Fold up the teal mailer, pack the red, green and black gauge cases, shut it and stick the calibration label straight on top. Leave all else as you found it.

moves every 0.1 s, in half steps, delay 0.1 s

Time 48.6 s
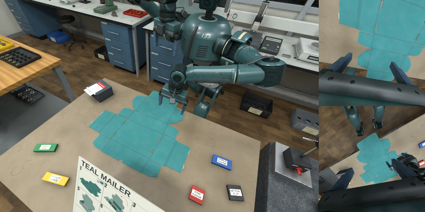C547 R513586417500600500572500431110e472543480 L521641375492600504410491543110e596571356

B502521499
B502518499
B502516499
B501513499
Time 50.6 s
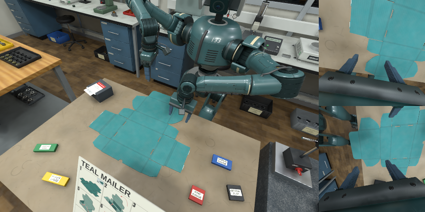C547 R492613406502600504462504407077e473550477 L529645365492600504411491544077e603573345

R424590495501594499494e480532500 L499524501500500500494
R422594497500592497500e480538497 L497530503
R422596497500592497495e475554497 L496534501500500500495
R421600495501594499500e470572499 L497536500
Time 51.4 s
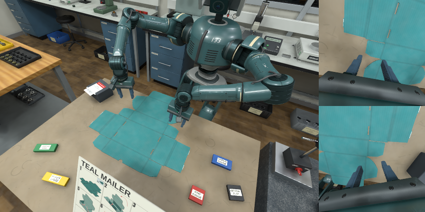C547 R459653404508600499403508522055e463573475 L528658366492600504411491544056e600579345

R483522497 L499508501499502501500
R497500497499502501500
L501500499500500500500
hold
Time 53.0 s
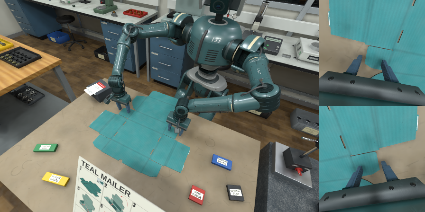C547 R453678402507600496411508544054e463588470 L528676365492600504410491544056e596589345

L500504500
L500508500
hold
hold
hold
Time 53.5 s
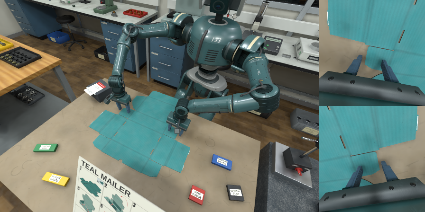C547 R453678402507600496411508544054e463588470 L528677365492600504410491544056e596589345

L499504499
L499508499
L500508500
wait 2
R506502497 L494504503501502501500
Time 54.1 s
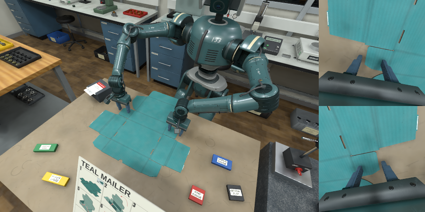C547 R453678402507600496411508544054e463588470 L528677365493600503410492544056e596589345

R511500494 L490502507
R517500491e500506497 L485500510
R515498493e499508501 L482498510
R511486494e499498504 L486488506
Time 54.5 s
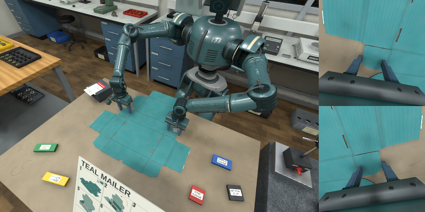C547 R455678401507600496411508544055e463588469 L526677366493600504411492544056e594590345

R511472494 L487472507
R517462491500500497500 L485460507
R523458488 L479458510e493472504
R528462486 L473460513e485474507
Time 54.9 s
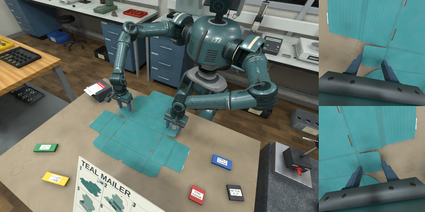C547 R456672401506600497411507545056e463586470 L525672366494600503410493544057e593587345

R532466484 L470464516e486486506
R525482488 L476478513e492496503
R511498494497500494494 L489498506503502506493e504500499
R486510506491500483500 L514510494509502517500
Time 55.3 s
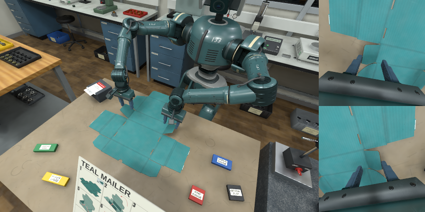C547 R460665399506600497411507545055e463582470 L521665368493600503411493544057e591583347

R470518516484498470495 L532518484516500530491
R468530516484500465500 L532530484519500535500
R479532510483500466500 L521532493517500534500
R497532503484500470500 L501532501514500528500
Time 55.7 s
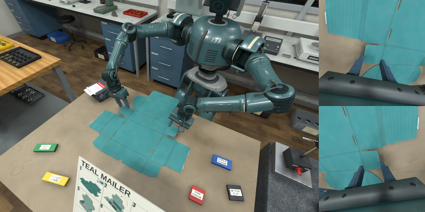C547 R455670402526596488414529543046e461589476 L527669365474596513414471542047e606587343

R510524496484502479493 L487524507510500524492
R515498490479508499500 L480498506489494520500
R517470486472514517494 L479470504468486516494
R517464486468518527500 L479462507456482510500
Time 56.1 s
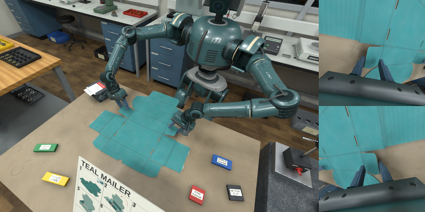C547 R456672400533591473419542541035e459596481 L525672366458590510419458541035e613593342

R515474487469518531494 L479470504455482506495
R515480487475514534500 L476478502455484503500
R517482486479512538495e504438501 L477482503453486499494e417492516
R520488488482508536500 L480486506458490495500e413488521
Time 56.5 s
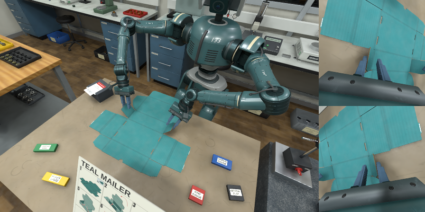C547 R459667398506588452415530543023e457587492 L520666367456587476415469543024e604590343

R520492491486504531500e503480494 L480488506462492493500
R517492491489504531493e497518503 L480490506465494490494
R518490487488506538500e496534499 L476488510460496486500
R520494488488504541500 L477492512459498485500
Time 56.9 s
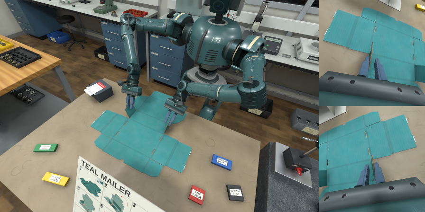C547 R464665396483581444411512544016e458582491 L516664369464579450411488545017e586588348

R508514491490502527500 L489516506474498492500
R494538497496502510496 L501540499491500497496
R490552502 L508550494
R492550503 L508548494500500500496
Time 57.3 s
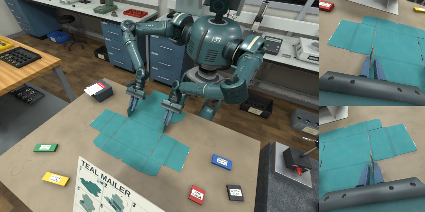C547 R465669395470574440411500545012e458590489 L515669369469572438411500545013e573591355

R494530503 L506530497
L501510499501500499493
L500500500
L500500500500500500500
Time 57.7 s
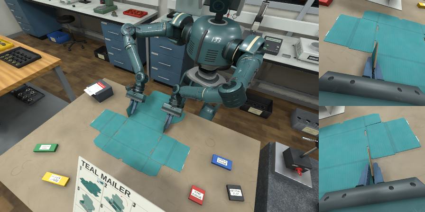C547 R464675395470574440411500545012e458595489 L515674369469572438411500545003e573595355

hold
hold
R499490496500500500497 L499496496520500488500
R497480492500502500500 L497490492538500478500
R496476487500502500495e500492497 L497488489546498475500e539468477
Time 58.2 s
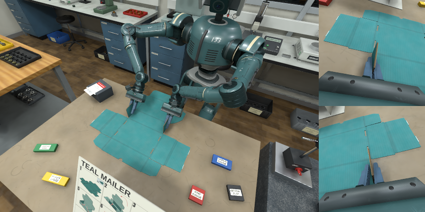C547 R464674395470574440411500545011e458594489 L515673369471576441411501545002e575594354

R493478485501502499492e501484487 L497488489546498475500
R490482485510502496500 L500488489548498471500
R494486486520500491500 L506492491549498470500
R504490493531500486500 L516492498552496470500
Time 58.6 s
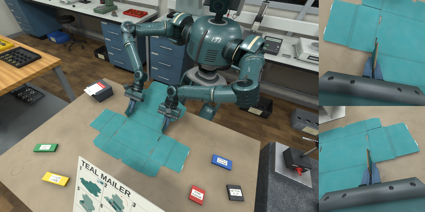C547 R463669392471577443411500546002e458590486 L514670367484594469411500546003e582589350

R517492503539500480500 L530492510552496470500
R543494519544498478500 L555494526553496468500
R567498535544498478500 L578498540553498468500
R578500540544498478500 L588500544552498470500
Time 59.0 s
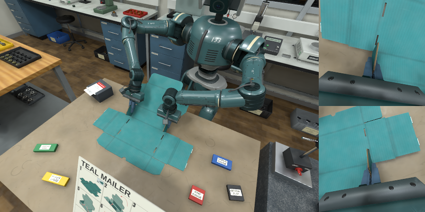C547 R468668393484593468411500546002e462581475 L519667368502600503411500545003e587591348

R581504543544498478500e518494459 L592502546552498470500
R581508543544498478500 L591506547551500468500
R577508542544498478500 L588506547551500468500
R565510536544500478500 L577508539551500468500
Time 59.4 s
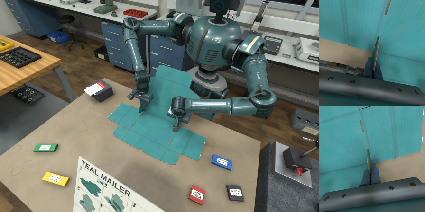C547 R485668402501600502411500545002e466580466 L537667378518591537410499545002e597597344

R551514528542500480500 L564510529551500468500
R530518512544498478500 L540514514551500468500
R508518500541498481500 L520514503549502470500
R499514496525500488500 L507510499532502478500
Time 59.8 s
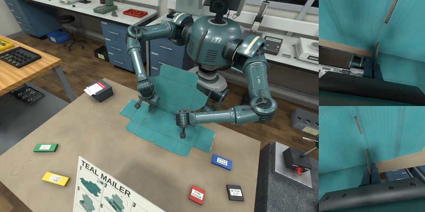C547 R497671407518592535411500545002e471588455 L548669383531569565410500544002e601606345

L507508501514502489500
hold
hold
R499510501 L504502496503502494512
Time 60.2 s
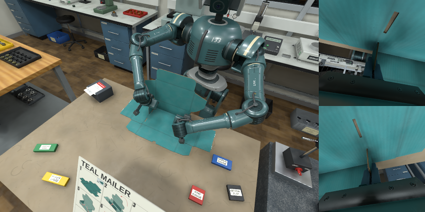C547 R497671407524585547411500545002e475593449 L548669383536558573410499544002e597610346

R499514501 L500500489500502494515
R497516500 L488496480489502503500
L480494475477502512505
L476494471470502516500
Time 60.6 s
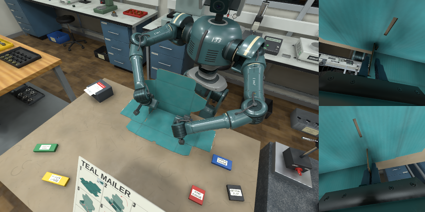C547 R497671407523586546411500545002e475593449 L548669381536560571410501544018e597609346

L470496473470500516509
L459498493480500512500
L449500518
L452500540497500500500
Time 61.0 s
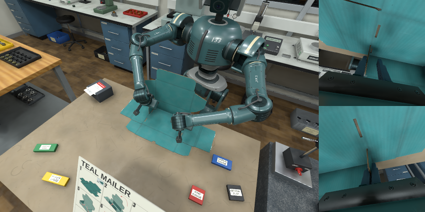C547 R497671407523585546411500545002e475593449 L541668377529576558411500545030e596604345

L465500556e466498512
L485500561e483496506
L501500557
L505502535
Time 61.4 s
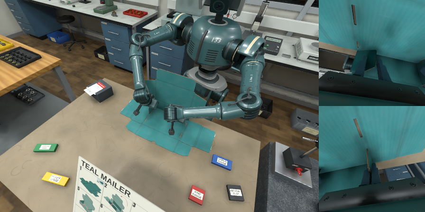C547 R497671407523585546411500545002e475593449 L534668387529577557411500545030e589604348

L501496507497500503495
L494470469482500516500
L487444442466500531497
L478444437465512544500
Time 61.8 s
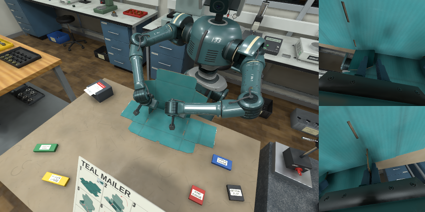C547 R497671407523585546411500545002e475593449 L534665389525581553411499545025e591601347

L471460444474530550500
L463480452482548553500
L457494458486558554500
L454500464491564555500
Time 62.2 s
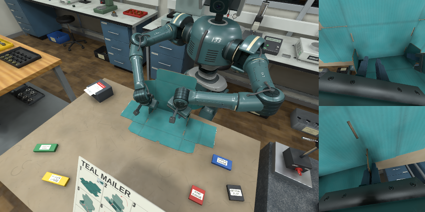C547 R497671407523586546411500545002e475593449 L529656377500595532426479563023e600592343

L452500464492564554495
L440504458491560552500
L429510453491556550494
L419518449492554545500
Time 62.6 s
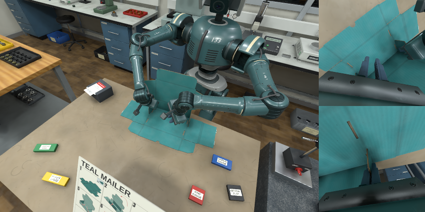C547 R497671407523586546411500545002e475593449 L518656369476592529474465590018e604597343

L412522447493552544496
L409522447493552544500
L412520447493550544494
L423518456493544538500
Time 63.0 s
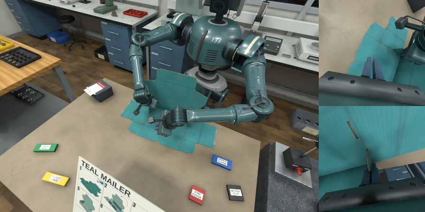C547 R497671407523585546411500545002e475593449 L500659357459583537522470593007e596606346

L432516461493540535500
L446512469495532528500
L469508483497516517500
L486504494
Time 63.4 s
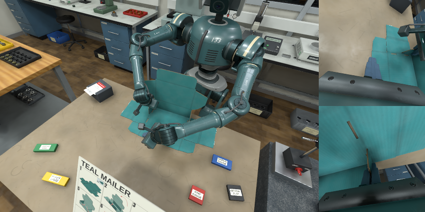C547 R497671407523585546411500545002e475593449 L486662348451574546553484583000e581613354

L497502497500500500500
hold
hold
L497502500
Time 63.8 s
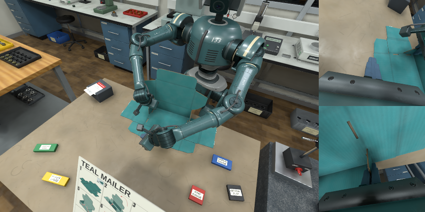C547 R497671407523585546411500545002e475593449 L485663348450573546555486582000e579613355

hold
R499516501494500500500 L503512497500498500500
R496514501491500492500 L517536491500488500500
R496512501489500486500 L525556491500484500500
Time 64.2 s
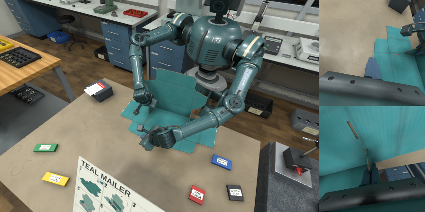C547 R497671407524586546411501545002e475593450 L485664347449573546554486583000e579613355

R496512501490500485500 L518558498
R496512501491500489500 L509546508
L506528514
R499512501496500499500 L507514518
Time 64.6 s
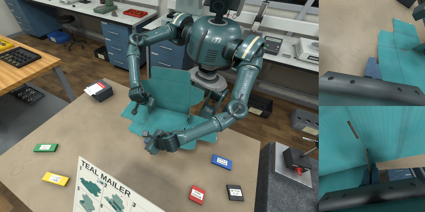C547 R496671407533585542411513545002e472595453 L489675348446573542549486586000e585619354

R500512500 L509504520
R500512500499500504500 L509496523
R503512500503500517500 L507482518
R504512499505502524500 L506468525
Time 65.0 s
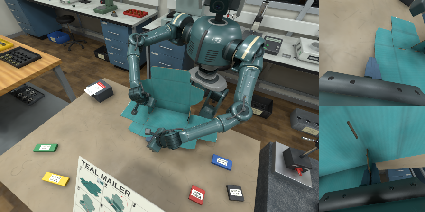C547 R496671407532585543411511544002e472595453 L491675351446573541548487587000e589620353

R501512496502502518500 L506458531e518476484
R500514497500502508500 L507458538
L509462542
L513468549
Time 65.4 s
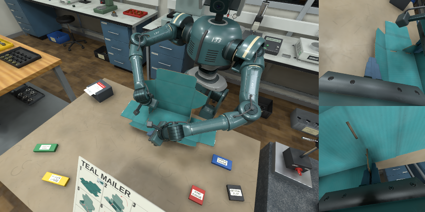C547 R497671407523585547410500545002e475593450 L493666355445573541548488587000e594615349

L518474562
L523486573
L528504580506506497500
L528524577507506496500
